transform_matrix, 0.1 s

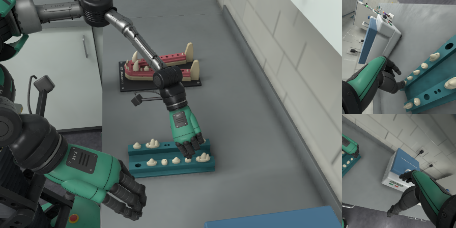R 427 -278 323, 0 0 -100, 100 0 0, 96, tips 15 -12 123, 21 106 124, 4 106 125, -13 107 122, -28 104 102. L 586 17 85, 34 5 -94, -16 99 0, 10, tips 15 -29 124, 15 -65 125, 7 -43 74, -10 -40 66, -21 -39 60. Camera 537 -549 800, -1 70 -71, 100 4 3
right matrix: 0.000 1.000 0.000 0.427 1.000 0.000 0.000 -0.278 0.000 0.000 -1.000 0.323; gripper: 0.096; thumb: 0.015 -0.012 0.123; index: 0.021 0.106 0.124; middle: 0.004 0.106 0.125; ring: -0.013 0.107 0.122; little: -0.028 0.104 0.102
left matrix: -0.927 -0.155 0.341 0.586 -0.146 0.988 0.053 0.017 -0.345 -0.001 -0.939 0.085; gripper: 0.010; thumb: 0.015 -0.029 0.124; index: 0.015 -0.065 0.125; middle: 0.007 -0.043 0.074; ring: -0.010 -0.040 0.066; little: -0.021 -0.039 0.060

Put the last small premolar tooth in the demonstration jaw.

right matrix: 0.002 1.000 0.000 0.427 1.000 -0.002 0.000 -0.278 0.000 0.000 -1.000 0.323
left matrix: -0.927 -0.155 0.341 0.587 -0.146 0.988 0.053 0.018 -0.345 -0.001 -0.939 0.082; gripper: 0.011; thumb: 0.015 -0.028 0.124; index: 0.015 -0.064 0.125; middle: 0.007 -0.043 0.073
